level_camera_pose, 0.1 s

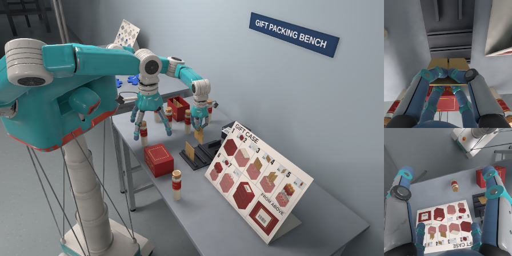R -118 500 752, 0 100 0, 48 0 88, 126, tips 0 -73 123, 72 0 123, 0 72 123, -72 0 123. L 60 737 1102, 0 100 -1, 95 -1 -31, 4, tips 0 9 123, 9 0 123, 0 -8 123, -8 0 123. Base. Camera 916, 2 56 83, 100 -4 0
R471625438500600500548500588126t500500500i500500500m500500500r500500500 L515684526500600499595499469004t500500500i500500500m500500500r500500500 B500500500

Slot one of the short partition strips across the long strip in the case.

R470625438500600500548500588126 L513675531501600500591499459000t500494497i492500496m500509495r509500495
